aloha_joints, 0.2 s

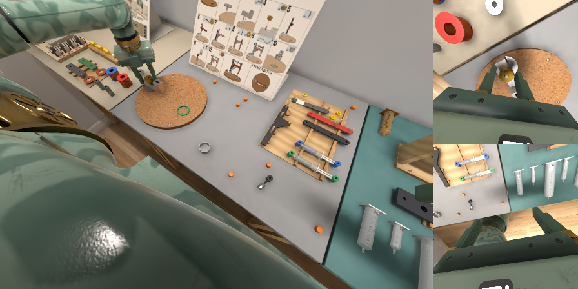R joints 126 58 -75 134 -106 132 -146, 347 -222 256, 0 0 -100, 0 -100 0, 110. L joints 30 91 -23 101 119 -98 -90, 426 529 52, 1 0 -100, 75 -66 1, 40. Torso joints 205. Base. Head 34 63. Camera 179 36 437, 37 26 -89, 57 -82 0
[0.518, 1.581, -0.402, 1.762, 2.074, -1.710, -1.575, 0.36, 2.196, 1.010, -1.313, 2.344, -1.853, 2.299, -2.550, 1.00, 0.205, 0.000, 0.000, 0.000, 0.601, 1.100]

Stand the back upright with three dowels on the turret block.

[0.526, 1.583, -0.394, 1.763, 2.088, -1.730, -1.568, 0.36, 2.197, 1.011, -1.313, 2.344, -1.852, 2.299, -2.550, 1.00, 0.205, 0.000, 0.000, 0.000, 0.599, 1.099]
